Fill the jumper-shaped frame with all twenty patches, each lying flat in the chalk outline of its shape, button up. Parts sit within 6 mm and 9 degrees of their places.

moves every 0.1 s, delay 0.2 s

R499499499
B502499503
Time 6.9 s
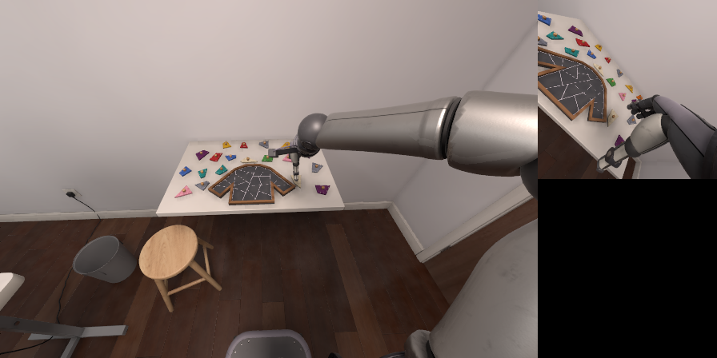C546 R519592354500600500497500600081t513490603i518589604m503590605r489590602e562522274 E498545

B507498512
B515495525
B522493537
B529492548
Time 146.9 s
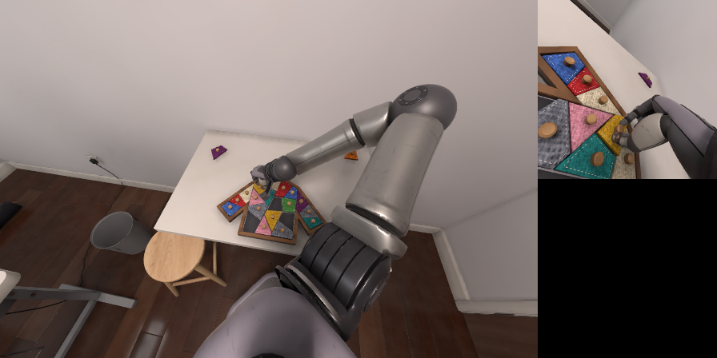C556 R492642342500600500427500568008t512524604i513551605m506537555r492535550e562546316 E460555

R465481535500510500500m500500504r500499504e457483512
R455486544500513500500m500501503r500500503e444488517
R448492550500515500500m500500502r500500502e432493518
R444496553500516500500m500500502e425498515
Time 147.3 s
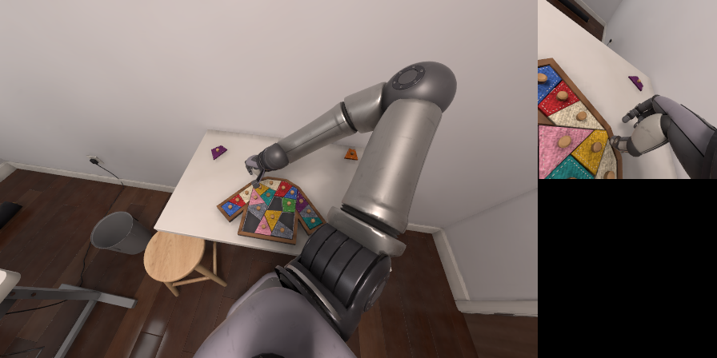C556 R484635351500600500433500574018t512518604i512560606m506537559r492534554e549539319 E460555

R443499554501516500500e422504511
R443499554501516501500e424512507
R445501553501516501500m500500501e433524506
R447503550501515501500
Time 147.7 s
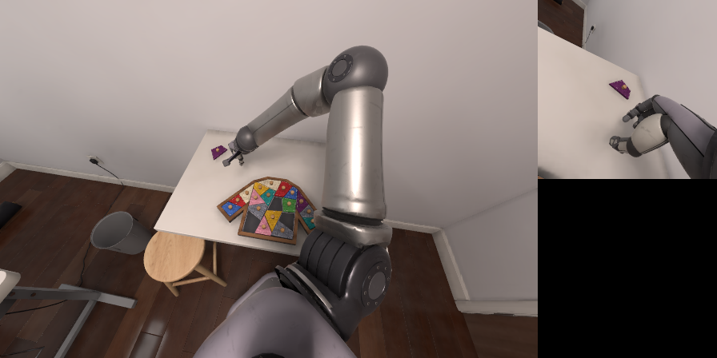C556 R466634369501600500448501585018t512518604i512561606m506537561r492534555e523539323 E460555

R454508544501513501500
R463512537501511501500
R475516526501508500500
R485517517501505500500
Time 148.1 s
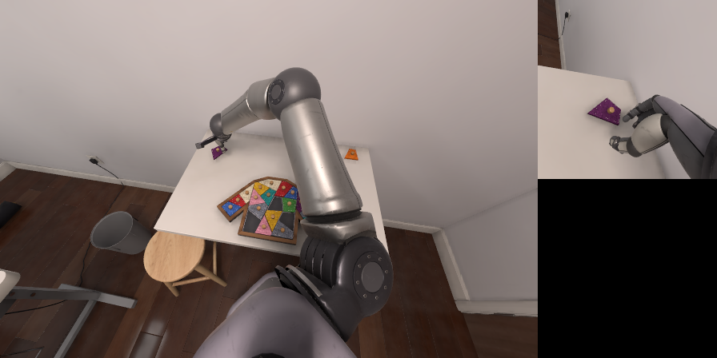C556 R449635385500600500463500593018t512518604i512561606m506537562r492534555e507552326 E460555

R493512509
hold
hold
hold
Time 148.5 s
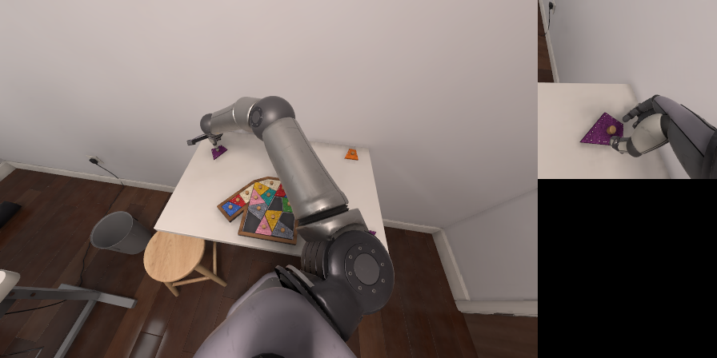C556 R443641391500600500468500595018t512518604i512561606m506537562r492534555e502560326 E460555

hold
R500499499
hold
hold
R500498498
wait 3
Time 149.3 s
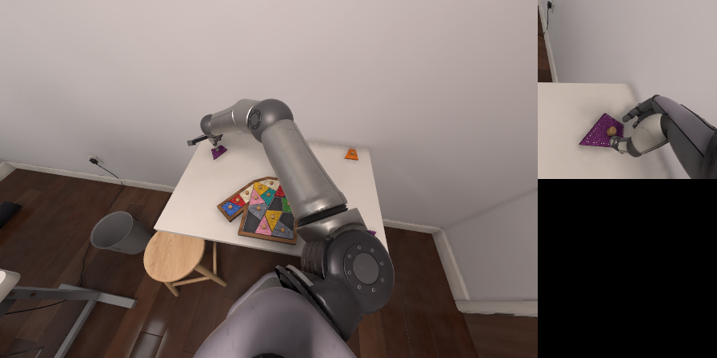C556 R443641391500600500468500595018t512518604i512561606m506537562r492534555e502560326 E460555

hold
R500499499e496498498
Re493496496
R500500499t500504500i500494499e491495495
R500507499i500493499e490503498
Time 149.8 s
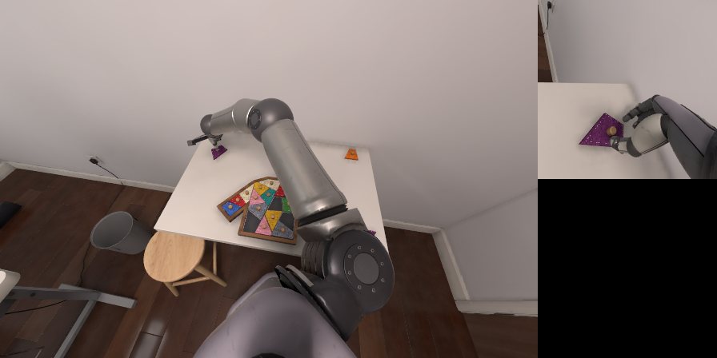C556 R444641391500600500468500595018t512518604i512561606m506537562r492534555e501560326 E460555

R501515500t500504500i500494500
R500517500t500504500i500496500
R500513500t500504500i500496500
R500507499t500504500i501495500
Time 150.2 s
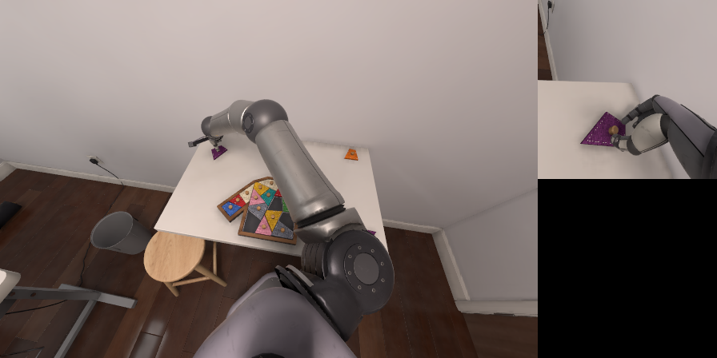C556 R444645392500600500468500595010t512523604i513554605m506537562r492534555e498562325 E460555

R500502499500500500500t500504500i500495500
Rt500504500i501495500
R500498498t500501500i500498500
R500490498t501505499i501494498m500500499r500500499
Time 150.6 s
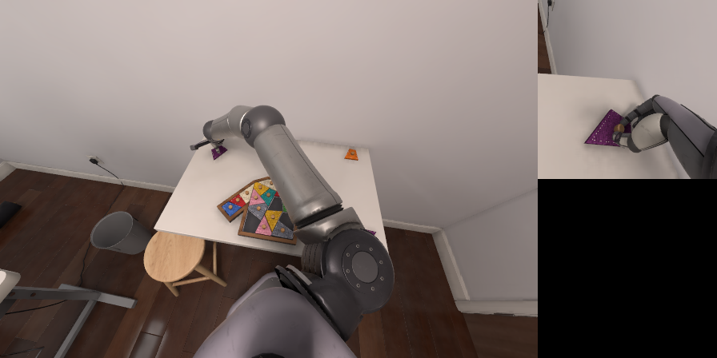C556 R444647392500600500468500595005t513526605i513550606m506537562r492534555e498564325 E460555

R500480498m500500497r500500497
R502468496t500508498i501493498
R504462491500498500500t500508498m500500497
R507462484500496500500m500500497r500500498
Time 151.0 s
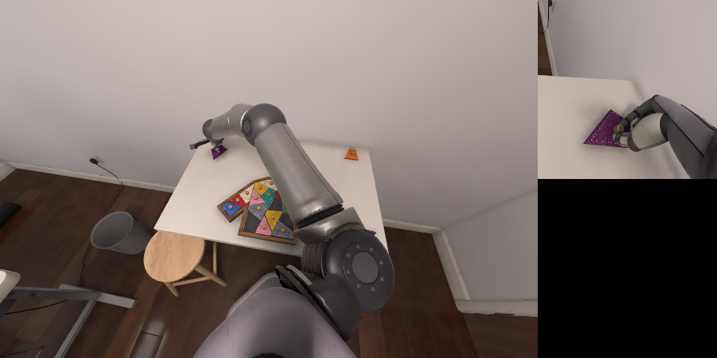C556 R444643391500600500468500595004t513526605i513549605m506537560r492534553e499560325 E460555

R510468478500493500500t501507498r500500498e517461493
R512478474500490500500e517464492
R514488471500488500500
R514495469500486500500m500500499r500501499
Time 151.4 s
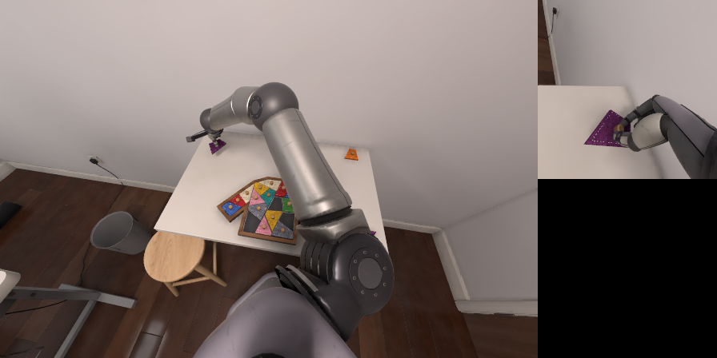C556 R447631386500600500462500592004t512527604i513549606m506537557r492534551e505547323 E460555

R515498469500484500500
R515499468500482500500
R515499468499481500500
R515499468499479499500e516483493
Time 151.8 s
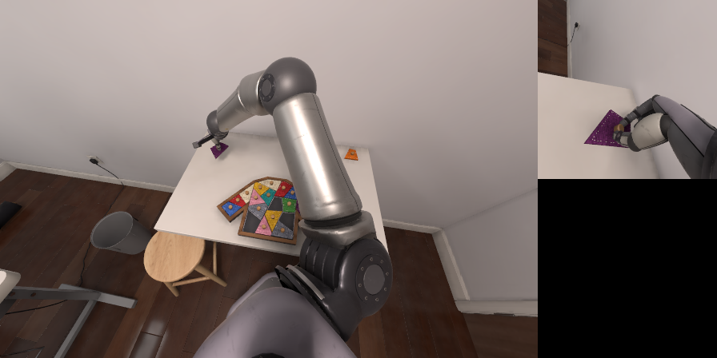C556 R451630377500600501448499586004t513527604i513549606m506537556r492535550e510538320 E460555

R514499468500477500500e510483491
R515500468500475500500e506483489
R515500467499473500500e507486491
R516501468499471499500e506488491
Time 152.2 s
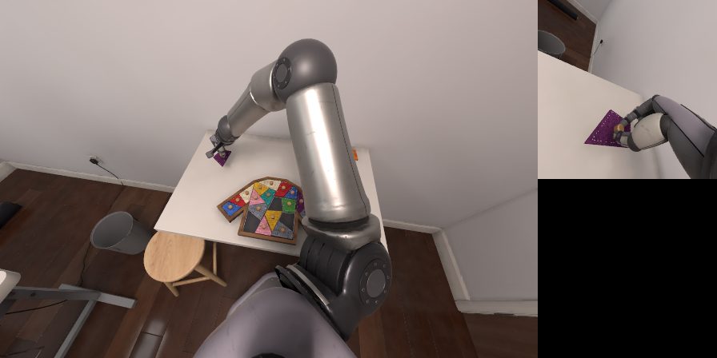C556 R456630367500600501428499570004t513527604i513549606m506537556r492535550e514533317 E460555

R516500468500470499500e505489492
R515500468500468499500e502491493
R514500468500466500500e501492494
R514500469500464500500
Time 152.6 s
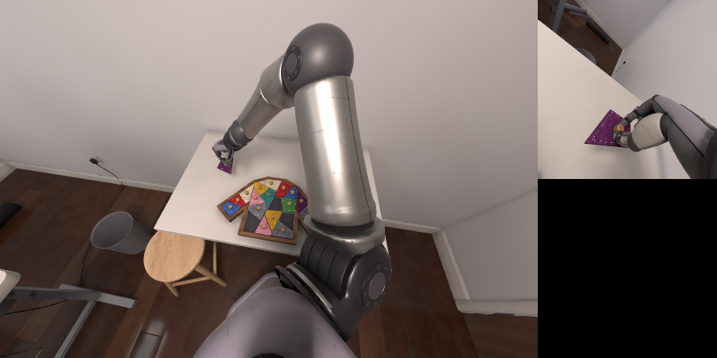C556 R462630355500600500407500538004t513527604i513549606m506537556r492535550e517529315 E460555

R515500469500463500500
R515499469499461500500
R515499470499459499500
R515499470500457499500e493500498
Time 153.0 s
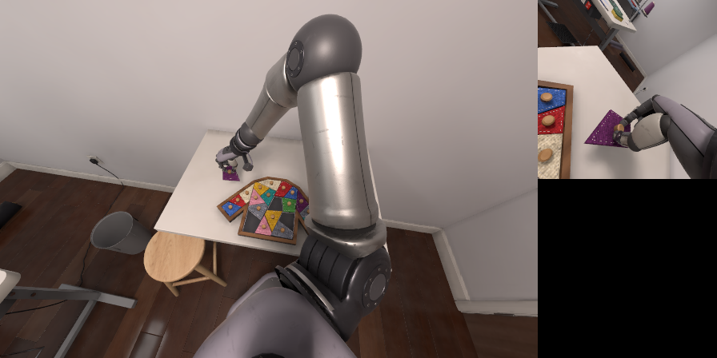C556 R466630345499600501400500495004t513527604i513549606m506537556r492535550e517527314 E460555

R515500470500456499500e491501499
R515500469500454500500e489501499
R515499469500452500500
R514499469500450500500
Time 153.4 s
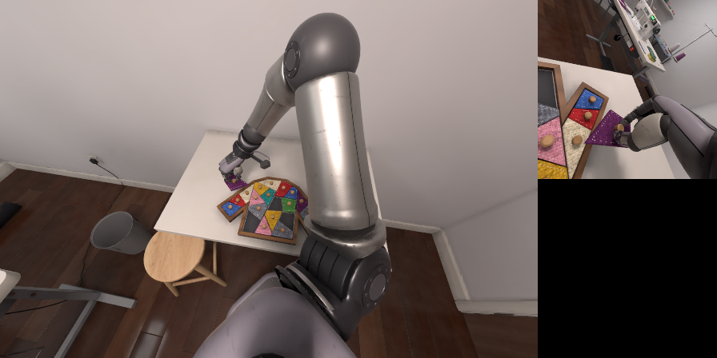C556 R472630335500600501415500447004t513527604i513549606m506537556r492535550e515527313 E460555

R514499469500448499500
R514500470499446499500e480501493
R515500470499445499500e480500492
R515500469499443499500e491500497
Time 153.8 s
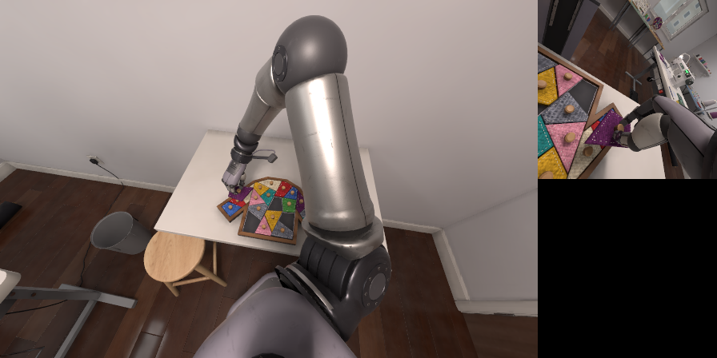C556 R476630326500600501454501411004t513527604i513549606m506537556r492535550e510528312 E460555

R515500469500442499500e503502503
R514503471500442500500e507505507
R513508473500444500500e505509509
R511515477500451500500e497512510
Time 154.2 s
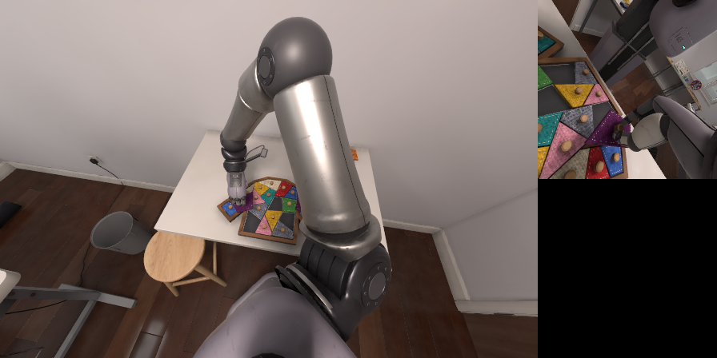C556 R481630316500600500519500402004t513527604i513549606m506537556r492535550e509528312 E460555

R508520482500459500500e492515510
R505523488500472500500e489516509
R503523492500483500500
R502516495500492500500
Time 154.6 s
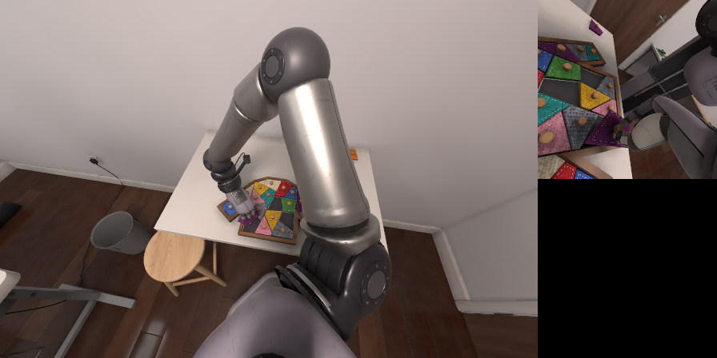C556 R485637308500600500570500429004t513527604i513549606m506537556r492535550e507533316 E460555

R501508497
hold
hold
hold
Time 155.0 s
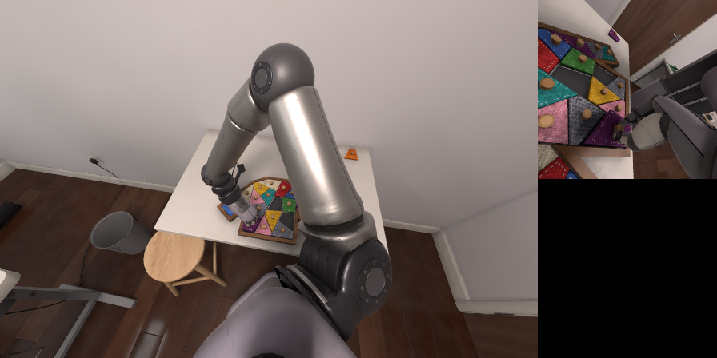C556 R486641307500600499575499434004t513527604i513549606m506537556r492535550e505535316 E460555

R499502500501499500500
R499504500
R499505500
R500505500500499500500
R500504499
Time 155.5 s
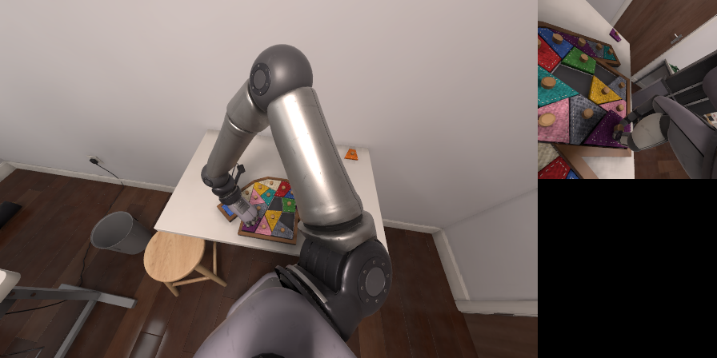C556 R485642307500600500576500435004t513527604i513549606m506537556r492535550e504536317 E460555

R500504499
R500505499
R500505499
R500504499
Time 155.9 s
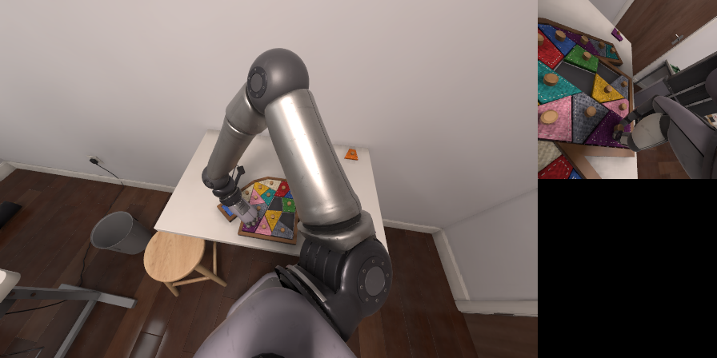C556 R485643307500600500576500436004t513527604i513549606m506537556r492535550e503537317 E460555

hold
hold
hold
R499499500t500503499i500496499
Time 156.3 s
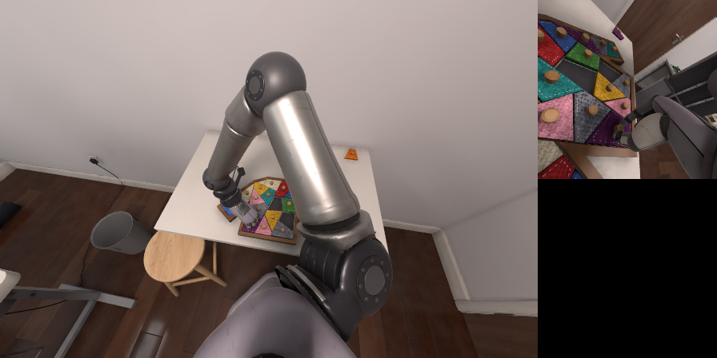C556 R486645307500600500576500436004t513527604i513549606m506537556r492535550e503538317 E460555

R499497500t500501500i500501500
R499495500t500499500i500502500
R500491499t500497500i500503500
R500488498t500496500i499503500
R500484498t500492500i499509500m500500502r500500501
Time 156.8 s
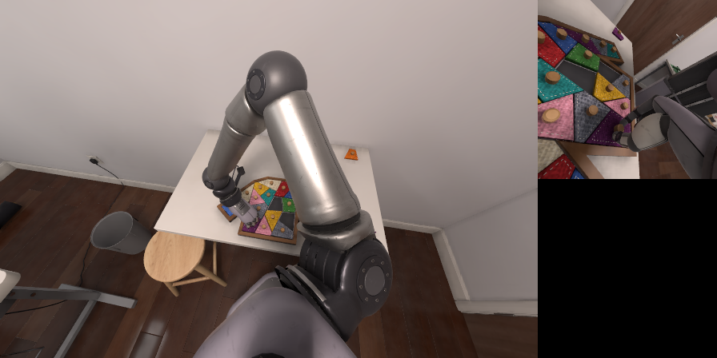C556 R485643307500600500576500436006t512525605i513551606m506537556r492535550e503537317 E460555

R500479499t500494500i499509500m500501503r500499503
R500475499r500499504
R500475499m499500502r500499504
R500478499m499500502
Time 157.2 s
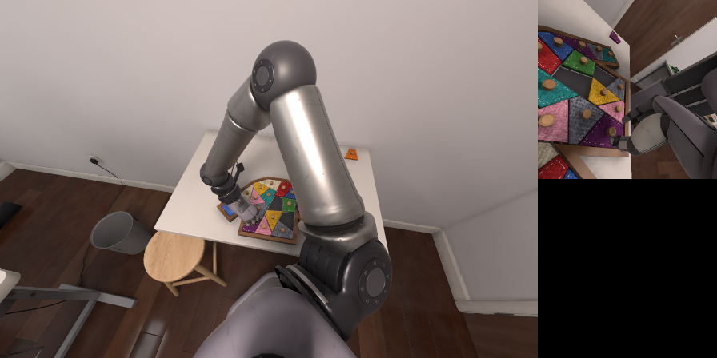C556 R485636307500600500576500436018t512518605i512560606m506538559r492534553e507533315 E460555

R500485499
Rm500500502r500500501
Ri500500499
hold
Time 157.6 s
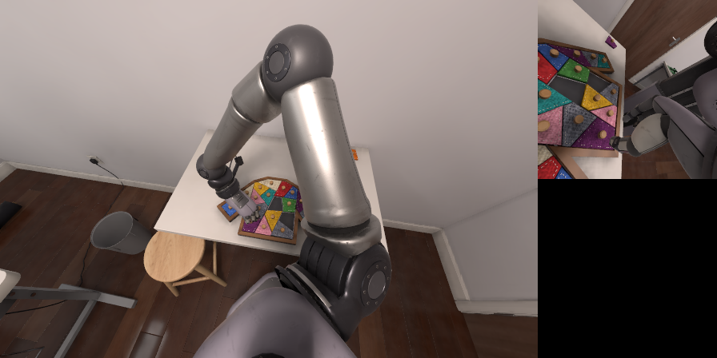C556 R485631307500600500576500436019t512518605i512561606m505538560r492534555e510529314 E460555

hold
Rm500499501
hold
hold
R499500499
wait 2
B499500497
B497498487
B494496472
